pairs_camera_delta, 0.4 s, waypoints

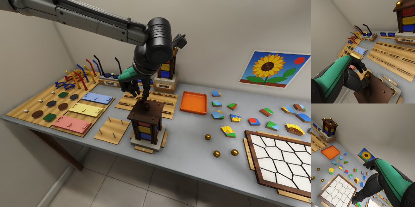R 411 -104 161, 3 73 68, 16 -68 72, 96, tips 15 -12 123, 21 106 124, 4 106 125, -13 107 122, -28 104 102. L -53 -30 429, 3 73 68, 73 45 -52, 25, tips 15 -27 124, 24 -67 125, 6 -67 125, -10 -41 65, -21 -39 59. Base. Head 9 33. Camera 462, -3 -73 -68

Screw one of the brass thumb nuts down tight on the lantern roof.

R: position x=+0 y=+0 z=+0 | L: position x=+1 y=+2 z=+1 rotation rx=-2.0 ry=-39.6 rz=-36.7 grip=-1 thumb thumb_x=+0 thumb_y=+0 thumb_z=+0 index index_x=+0 index_y=+0 index_z=+0 middle middle_x=+0 middle_y=+0 middle_z=+0 ring ring_x=+0 ring_y=+0 ring_z=+0 little little_x=+0 little_y=+0 little_z=-1 | base forward=+0 left=+0 turn_left=+0.0
